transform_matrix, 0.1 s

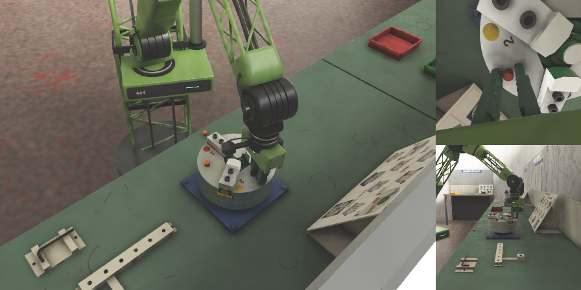R 841 195 108, 1 1 -100, -97 -26 -1, 21. Base. Camera 1396 -42 838, -68 16 -72, 21 98 2
matrix: 0.261 -0.965 0.007 0.841 -0.965 -0.261 0.010 0.195 -0.008 -0.009 -1.000 0.108; gripper: 0.021
base: 0.000 0.000 0.000

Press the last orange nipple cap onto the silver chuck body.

matrix: 0.261 -0.965 0.007 0.839 -0.965 -0.261 0.010 0.194 -0.008 -0.009 -1.000 0.128
